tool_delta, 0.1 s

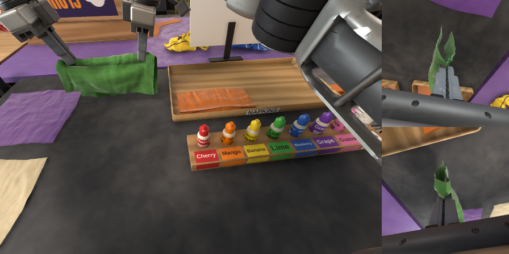R -131 195 438, -27 96 1, 13 4 -99, 2. L -314 195 414, 25 97 8, -13 -5 99, 2. Base. Head -8 48. Camera 365, 0 74 67, 100 0 0

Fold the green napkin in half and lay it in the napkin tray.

R500500500500500500498 L500500500500500500498 E499499
